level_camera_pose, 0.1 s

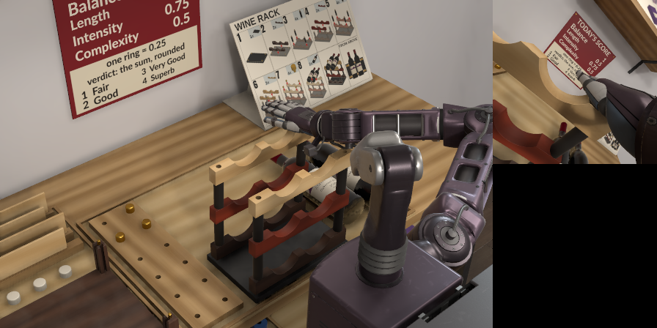R 83 984 1374, -27 90 34, -58 -43 69, 26, tips 47 87 63, 23 122 80, 4 129 86, -15 122 82, -34 104 71. Base. Camera 1209, 0 61 79, 100 1 0
R521746594473590534442457569026t500500500i500500500m500500500r500500500l500500500 B500500500

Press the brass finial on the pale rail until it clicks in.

R521748594472590533443457570025l500501498
